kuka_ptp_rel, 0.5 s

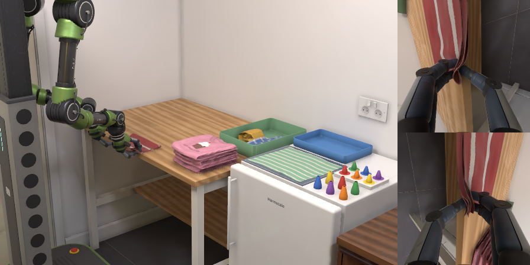R joints -25 -22 97 -2 -65 12, 398 -97 5, 74 19 -64, 62 16 77, 0, tips 0 -1 144, 12 17 147, -12 16 147. L joints -31 -21 96 -3 -66 19, 392 76 4, 75 -18 -64, -62 15 -77, 0, tips 0 0 143, 12 -16 147, -12 -16 147. Torso joints 746. Base. Camera -856 -2229 956, 57 75 -33, 80 -61 0

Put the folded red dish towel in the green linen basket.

R: PTP_REL {A1 -1.66, A2 1.38, A3 5.59, A4 -0.38, A5 -7.51, A6 2.45}
L: PTP_REL {A1 5.13, A2 -0.02, A3 6.77, A4 1.20, A5 -6.75, A6 -5.77}
